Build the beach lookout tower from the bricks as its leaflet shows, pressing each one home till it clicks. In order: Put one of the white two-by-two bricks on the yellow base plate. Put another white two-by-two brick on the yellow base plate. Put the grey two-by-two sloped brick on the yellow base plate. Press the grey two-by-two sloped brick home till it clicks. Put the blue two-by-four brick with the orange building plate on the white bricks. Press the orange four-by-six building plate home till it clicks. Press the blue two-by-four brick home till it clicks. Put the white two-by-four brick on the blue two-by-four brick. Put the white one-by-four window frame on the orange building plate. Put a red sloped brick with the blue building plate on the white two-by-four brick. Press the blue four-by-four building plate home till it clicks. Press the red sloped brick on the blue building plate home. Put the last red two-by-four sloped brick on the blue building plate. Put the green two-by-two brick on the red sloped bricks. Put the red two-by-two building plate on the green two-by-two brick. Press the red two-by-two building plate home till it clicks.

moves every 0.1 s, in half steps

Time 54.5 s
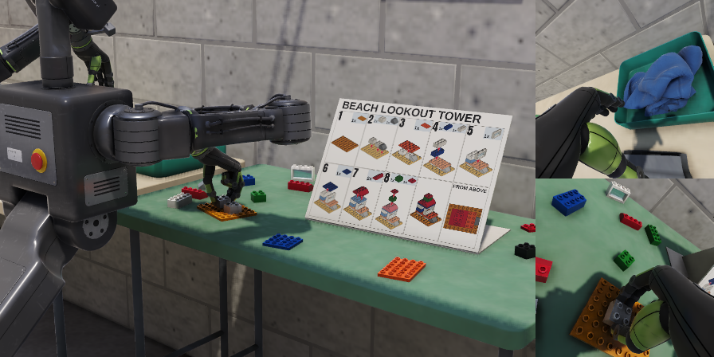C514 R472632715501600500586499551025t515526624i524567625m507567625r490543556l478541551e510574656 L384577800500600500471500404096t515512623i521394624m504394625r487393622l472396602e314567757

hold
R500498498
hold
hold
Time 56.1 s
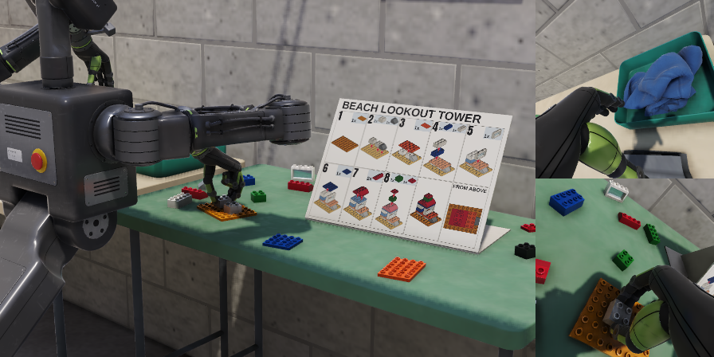C514 R472632715501600500586499550025t515527624i523567625m507567625r490543556l478542551e510574656 L384577800500600500471500404096t515512623i521394624m504394625r487393622l472396602e314567757

R503500494
R505502497
R504502501
R500502502
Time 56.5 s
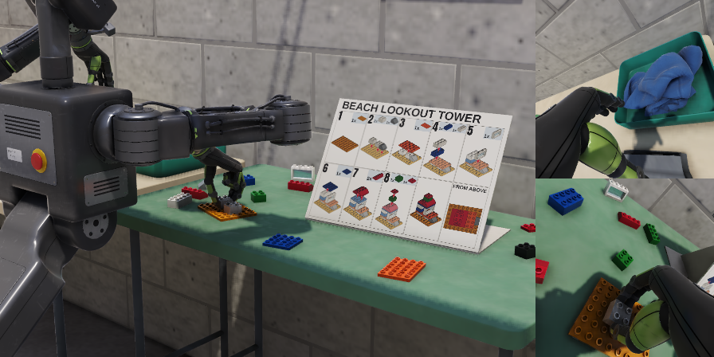C514 R473632715501600500586499550025t515527624i523567625m507567625r490543556l478542551e511574656 L384577799500600500471500404096t515512623i521394624m504394625r487393622l472396602e314567757

R496502501
R496504499
R499504496
hold
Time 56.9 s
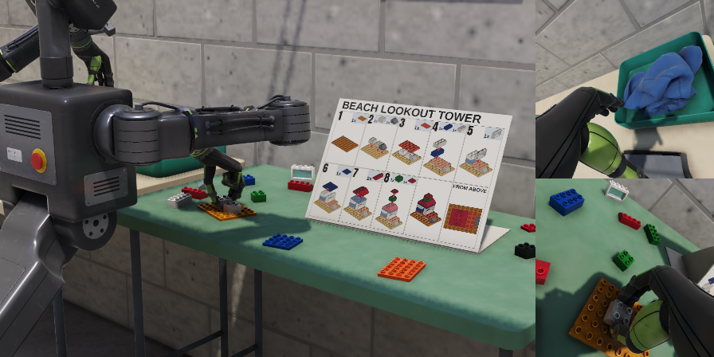C514 R472632716501600500586499550025t515527624i523567625m507567625r490543556l478542551e510574656 L384577800500600500471500404096t515512623i521394624m504394625r487393622l472396602e314567757

Rt503534486m498482492
hold
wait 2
R499506494
R499508494
